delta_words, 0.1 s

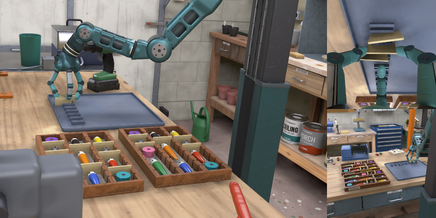R -312 451 1483, 6 98 -16, 99 -9 -14, 51, tips 0 -40 153, 35 20 152, -19 11 148. Base. Camera 490, 2 30 95, 100 -8 0

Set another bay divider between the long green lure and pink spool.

R up 10 close 15t500516496i482489494m501500499 B500500500
